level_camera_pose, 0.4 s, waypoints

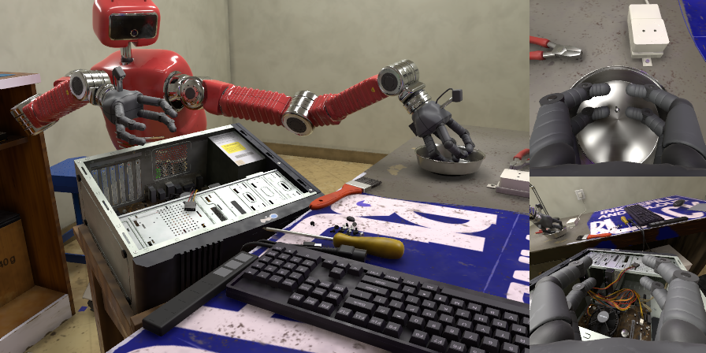R -241 237 1017, 76 31 -57, -63 13 -77, 70, tips 18 -43 146, 18 43 147, -18 43 147, -18 -43 147. L 433 326 1013, 55 72 -42, -61 0 -79, 18, tips 18 17 130, 18 -17 130, -18 -19 131, -18 19 131. Camera 1104, -1 33 94, 100 2 0
R440559504576531443437513423070t500500500i500500500m500500500r500500500 L608581503555572458439500421018t500500500i500500500m500500500r500500500

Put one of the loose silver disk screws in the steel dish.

R440559504576531443437513423071t500499501 L608572503555572458439500421018t500499501m500501500r500498500
